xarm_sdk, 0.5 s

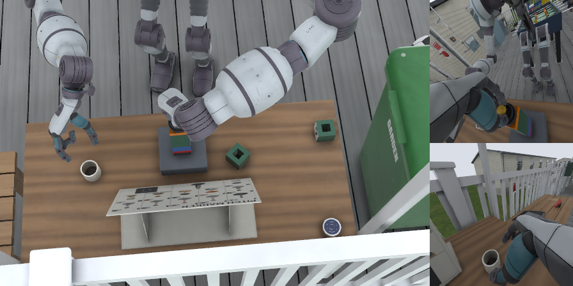R 721 -159 107, 43 41 -81, 68 -73 0, 48, tips 22 11 154, 21 105 154, 9 54 93. L 653 149 286, 1 0 -100, 65 76 0, 19, tips 21 -38 153, 34 -77 154, 9 -79 154. Camera 1290 355 1804, -35 -6 -93, -14 99 -1
right.set_servo_cartesian([721.3, -159.3, 107.1, -179.7, -36.3, 43.0])
right.set_gripper_position(345)
right.move_thumb(21.8, 11.0, 153.5)
right.move_index(21.4, 104.9, 154.4)
right.move_middle(8.8, 54.4, 92.8)
left.set_servo_cartesian([653.0, 148.6, 286.3, 179.9, 0.4, 139.5])
left.set_gripper_position(138)
left.move_thumb(20.7, -38.2, 152.9)
left.move_index(33.9, -77.3, 154.1)
left.move_middle(8.6, -78.5, 154.1)

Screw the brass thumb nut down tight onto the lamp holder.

right.set_servo_cartesian([721.3, -159.7, 107.4, -179.7, -36.4, 43.0])
right.move_thumb(21.8, 10.8, 153.0)
right.move_index(21.3, 104.5, 154.4)
right.move_middle(8.8, 54.5, 93.2)
left.set_servo_cartesian([653.2, 146.0, 286.2, 180.1, -0.6, 84.2])
left.set_gripper_position(28)
left.move_thumb(20.5, -53.0, 148.5)
left.move_index(32.7, -70.6, 152.1)
left.move_middle(8.6, -70.9, 151.5)
